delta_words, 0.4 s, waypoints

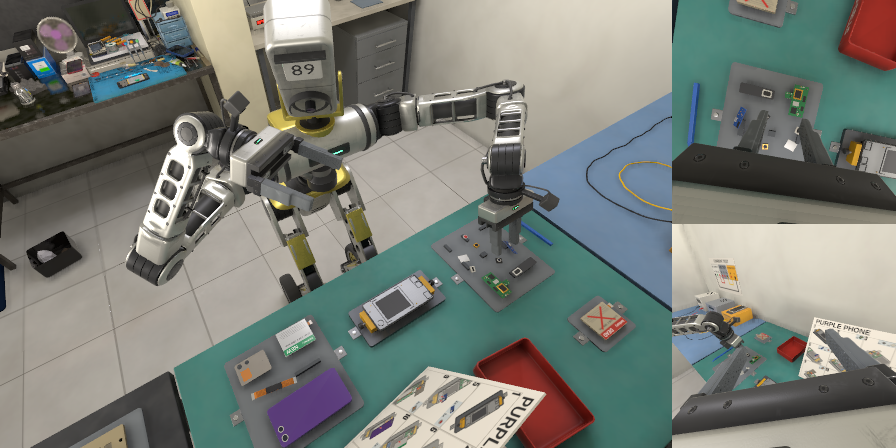R -48 354 385, 90 21 -37, -33 -20 -92, 110. L 338 655 469, 18 94 -30, -86 0 -51, 44. Base. Camera 763, -5 76 64, 100 7 0

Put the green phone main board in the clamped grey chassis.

R right 0 tipaway 0 L left 17 down 41 near 32 tipnear 1 B500500500
